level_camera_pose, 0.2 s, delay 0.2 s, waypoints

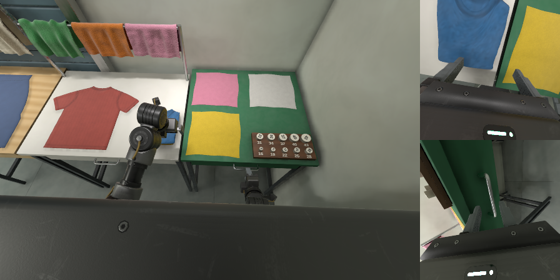R 177 814 256, 3 62 79, 0 79 -62, 40. L -179 660 397, 1 96 29, 100 0 -4, 110. Base. Camera 1563, 0 88 48, 100 0 0
R544704314503562579500579438040 L455665349501596529600500496110 B500500500

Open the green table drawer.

R544704314504561579497579439040 L455665349501596528600500496110 B499500500
